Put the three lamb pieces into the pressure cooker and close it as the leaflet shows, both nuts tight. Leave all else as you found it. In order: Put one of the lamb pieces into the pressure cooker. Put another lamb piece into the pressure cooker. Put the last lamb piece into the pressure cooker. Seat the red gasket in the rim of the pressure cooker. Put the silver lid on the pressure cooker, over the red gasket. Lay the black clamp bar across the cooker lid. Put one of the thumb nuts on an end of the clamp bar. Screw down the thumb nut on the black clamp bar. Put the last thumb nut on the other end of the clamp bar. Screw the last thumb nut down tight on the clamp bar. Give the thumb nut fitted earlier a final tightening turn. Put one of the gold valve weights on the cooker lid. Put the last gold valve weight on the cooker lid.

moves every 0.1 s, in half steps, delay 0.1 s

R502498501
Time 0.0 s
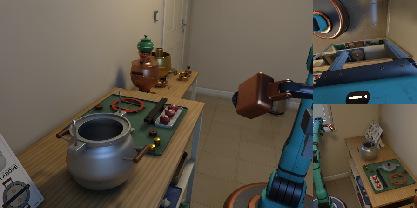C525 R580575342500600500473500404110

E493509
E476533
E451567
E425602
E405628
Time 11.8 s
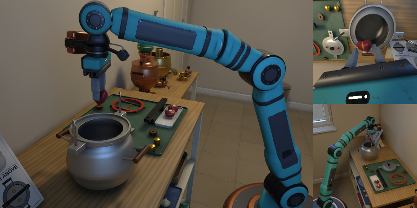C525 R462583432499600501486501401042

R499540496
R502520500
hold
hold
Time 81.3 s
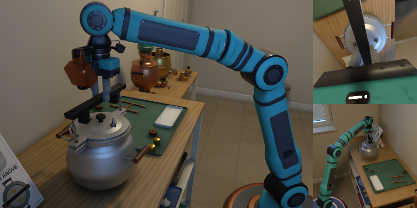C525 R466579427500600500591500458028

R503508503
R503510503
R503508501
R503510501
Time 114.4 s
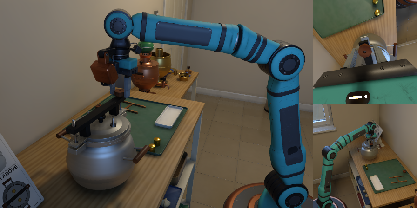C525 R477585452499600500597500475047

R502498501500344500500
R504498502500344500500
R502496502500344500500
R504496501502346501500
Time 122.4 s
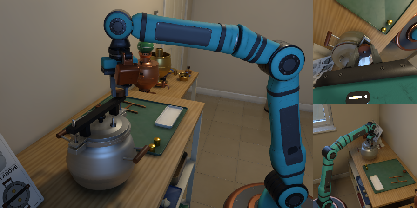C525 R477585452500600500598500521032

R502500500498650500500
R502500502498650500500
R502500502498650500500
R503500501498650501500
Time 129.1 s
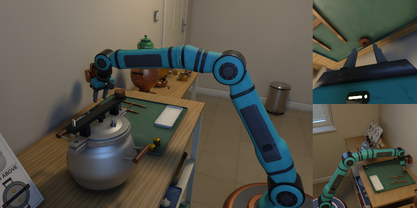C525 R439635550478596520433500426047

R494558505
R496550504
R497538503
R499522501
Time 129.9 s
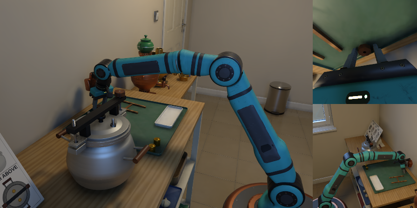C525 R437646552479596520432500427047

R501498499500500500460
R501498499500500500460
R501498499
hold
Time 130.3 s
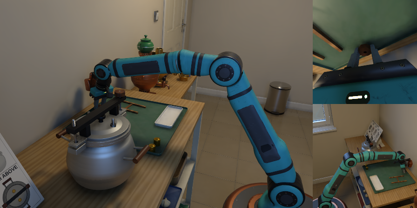C525 R437646552479596520432500426032

hold
R501478499
R502456496
R504434483
R506422462501498501500
R508416432501494501500
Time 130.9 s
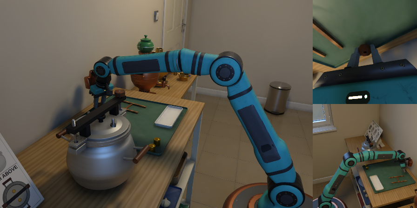C525 R438641551479596520432500427032

R511412406500490500500
R513412383500482500500
R514414373500478500500
R514422368500472500500
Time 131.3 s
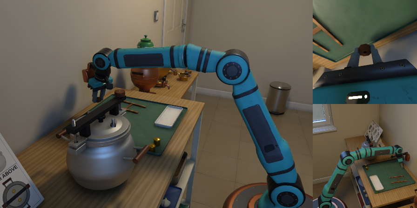C525 R439628537477596519437500423032

R516424365500470500500
R515428362499468498500
R515428362497466499500
R516432361498466501500
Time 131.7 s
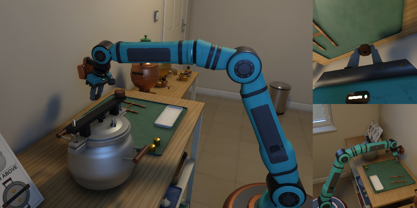C525 R441617516475596515450501414032

R515432362498466501500
R516434361500466500500
R515434360500466500500
R516436359500466500500
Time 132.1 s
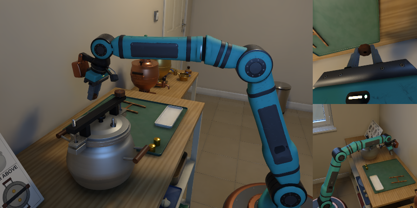C525 R443607495472596510466500406032

R517438357498466501500
R518438358498466501500
R518438360498466500500
R518438360498466500500
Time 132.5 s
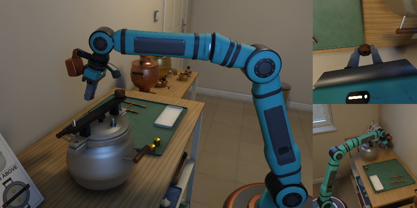C525 R445597473471596505484500401032

R516440358498466498500
R516442358498468498500
R517442357500468500500
R517444358500466500500
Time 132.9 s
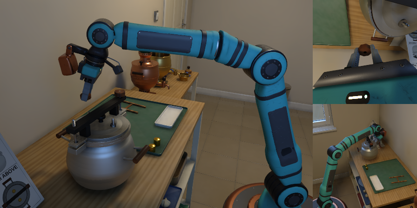C525 R447589451471596500501500400032

R519442357500466500500
R519444357498468500500
R520446357498470500500
R520446357498474500500
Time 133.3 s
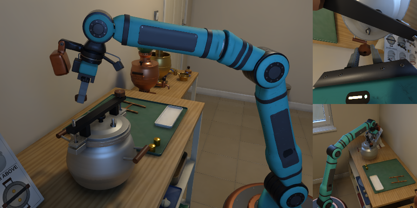C525 R449580429472596495519501402032

R519450361498478500500
R515458372498484500500
R514468390
R512482420500494500500
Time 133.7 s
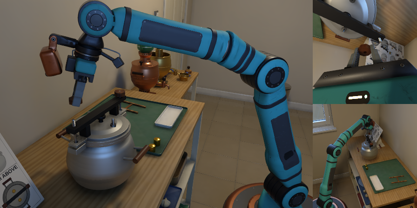C525 R452574408473596492530500405032

R510498449
hold
R503504491
hold
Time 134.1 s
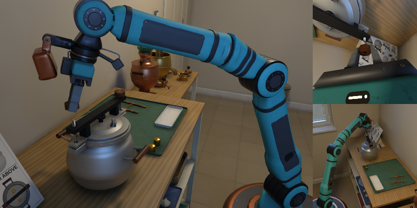C525 R453573399473596491532500405032

hold
hold
hold
R504496501
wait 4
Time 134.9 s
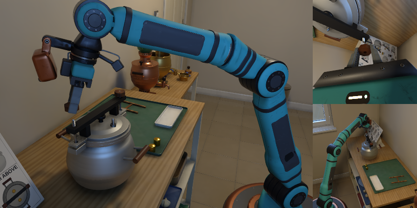C525 R453573399473596491532500405032

R505496504
R504496506
hold
hold
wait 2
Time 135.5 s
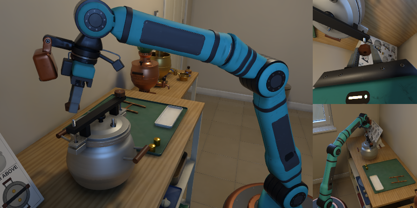C525 R453573399473596491532500405032

R502498501
hold
R502502501
R502506501
R503510503
R503512503
R503512503
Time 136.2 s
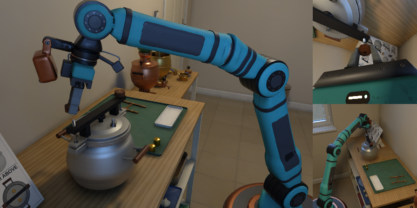C525 R453575399473596491532500405032

R504514501
R502514501
R502512501
R502512501
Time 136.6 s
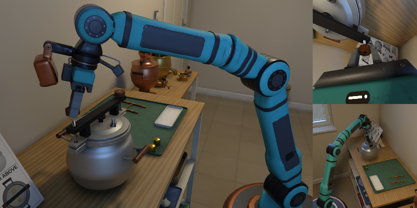C525 R453577399473596491532500405032

R504512501
R504512501
R504512501
R504512501
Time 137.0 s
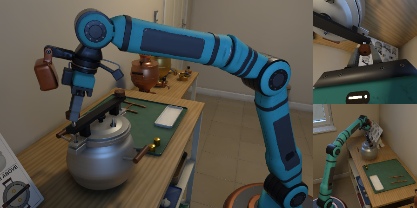C525 R453580399473596491532500405032

R503514503
R503514503
R503512503
R504510501
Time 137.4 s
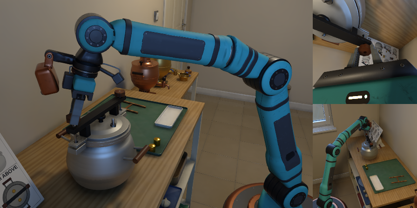C525 R453582399473596491532500405032

hold
hold
hold
hold
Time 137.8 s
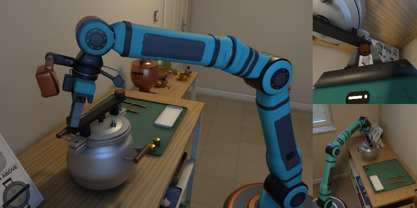C525 R453583399473596491532500405032

hold
hold
R504496501
hold
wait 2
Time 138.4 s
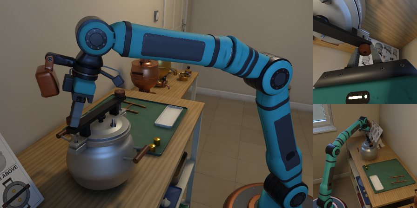C525 R453583399473596491532500405032

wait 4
R504496501500500500515
hold
hold
hold
R501496503
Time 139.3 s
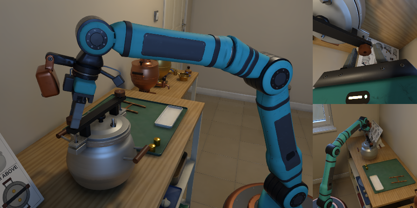C525 R453583399473596491532500405047

R501480503
R501464503500498500500
R503458503504482499500
R504466501511460497500
R504478501519438494500
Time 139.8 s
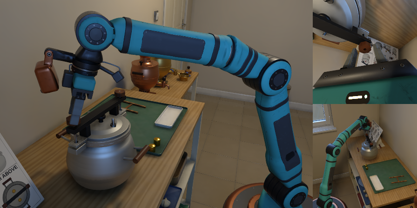C525 R453579399473596491535501406047

R504488502523426492500
R504492502522420491500
R505492503521416490500
R506490502519416490500
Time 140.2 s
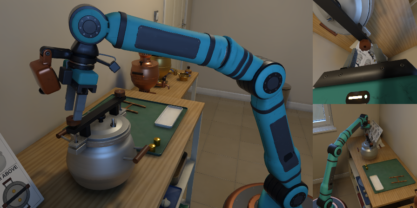C525 R453577399480598493568509427047

R504492501520414489500
R504492502517414490500
R504492502516414488500
R503492503512414488500
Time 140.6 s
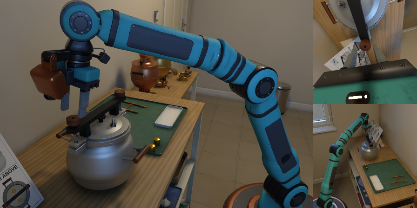C525 R453576399488599496593510465047

R505492503510416486500
R504494501510420486500
R504494502507428488500
R502498500506444490500
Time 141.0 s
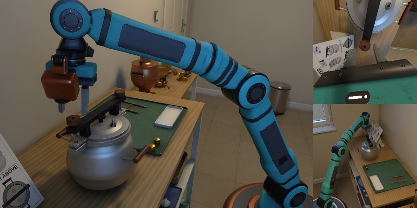C525 R453576400496600498599504510047

R500502502503460492500
R502504502
R501502502501488498500
R502498501500496500500
